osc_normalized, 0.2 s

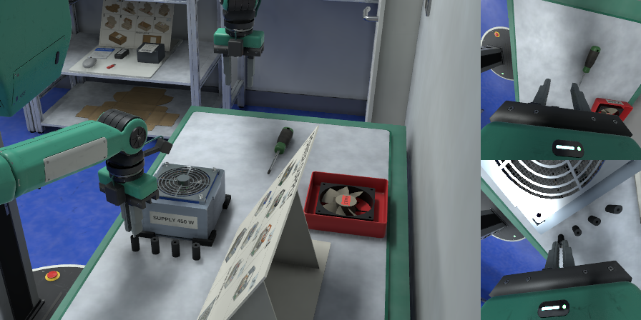R 440 -255 67, 1 0 -100, 93 -38 1, 8. L 552 185 198, 0 0 -100, 100 0 0, 42. Base. Camera 859 -1146 795, -19 84 -52, 98 22 0

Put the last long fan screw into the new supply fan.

[-0.003, -0.001, 0.001, 0.001, 0.007, 0.000, 1.00, 0.000, 0.000, 0.000, 0.000, 0.000, 0.000, 0.23, 0.000, 0.000, 0.000]
